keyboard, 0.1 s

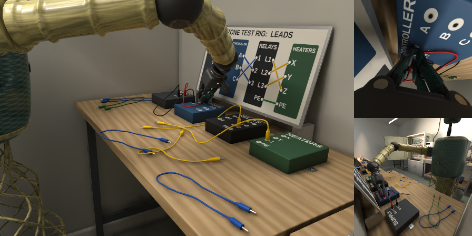R 114 303 1265, -30 77 57, -88 0 -47, 11. Base. Camera 1230, 0 30 95, 100 0 0

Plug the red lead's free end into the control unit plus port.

> x10
